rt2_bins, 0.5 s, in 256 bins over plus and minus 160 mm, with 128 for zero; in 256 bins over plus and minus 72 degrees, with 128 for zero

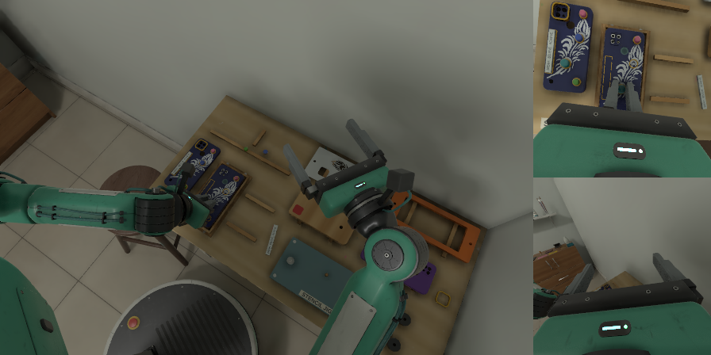R 584 117 347, 14 99 -7, 99 -15 -3, 110. L 380 254 36, 48 19 -86, 36 -93 0, 14. Base. Camera 365 -61 804, 21 34 -91, 84 -55 -1

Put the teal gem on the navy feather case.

0 128 128 128 128 128 128 0 128 128 128 128 128 128 193 128 128 128
